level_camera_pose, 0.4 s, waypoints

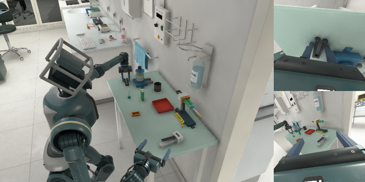R 71 793 702, 49 7 87, 87 1 -49, 110. L -117 985 1623, 5 96 -27, 99 -1 17, 42. Base. Camera 1000, -1 56 83, 100 3 0
R518698426549507587587501451110 L471746656505596473599499517042 B500500500

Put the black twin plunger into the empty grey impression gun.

L471746656505596473599499517000
